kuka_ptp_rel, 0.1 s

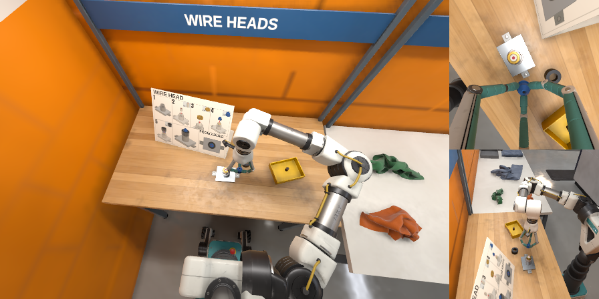R joints 105 33 -84 107 -79 99 -48, 444 -43 111, -1 0 -100, 55 -84 0, 18, tips 0 -17 198, 14 7 199, -13 7 199. Torso joints 278. Base. Head 5 62. Camera 127 -2 904, 46 4 -88, 9 -100 0

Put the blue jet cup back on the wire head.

PTP_REL {A1 -0.06, A2 -2.11, A3 -0.33, A4 -1.37, A5 -0.23, A6 -0.45, A7 0.65}
GRIP(3.7)
